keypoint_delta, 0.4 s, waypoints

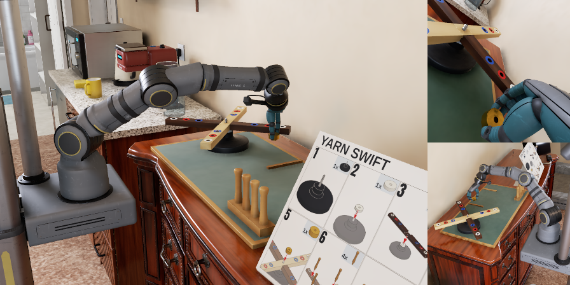R 169 464 1394, 0 100 1, 22 0 98, 25, tips 13 19 104, 18 56 105, 3 57 105. Base. Camera 565, -1 33 94, 100 2 0

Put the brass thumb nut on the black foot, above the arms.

R428474569518500513481501483t501515497i499492498m501494498 B500500500
